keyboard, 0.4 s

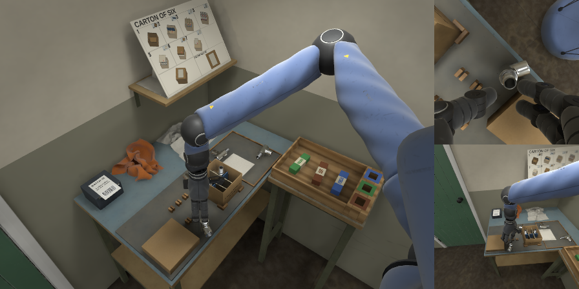R -61 866 616, 0 100 -7, 6 -7 -100, 26, tips 0 -25 177, 15 24 178, -15 24 178. Base. Camera 988, 0 67 75, 100 0 0

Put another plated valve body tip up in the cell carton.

> d8 f19
